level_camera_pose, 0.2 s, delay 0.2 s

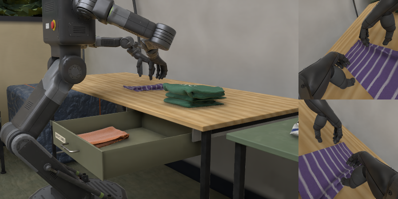R 29 213 1879, -11 99 11, 62 -1 79, 47, tips 15 16 124, 22 77 125, 4 78 125, -12 79 121, -28 81 109. L -23 212 2020, 2 99 -15, -100 2 -2, 47, tips 15 -16 124, 21 -78 125, 4 -78 125, -12 -79 122, -27 -81 109. Base. Camera 1062, 0 18 98, 100 0 0
R507553720489599511562499579047t500500500i500500500m500500500r500500500l500500500 L494553755502599485400502498047t500500500i500500500m500500500r500500500l500500500 B500500500

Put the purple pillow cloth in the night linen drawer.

R508556723489599512568499573047 L494555752503599485400502491047t500501500i500501500
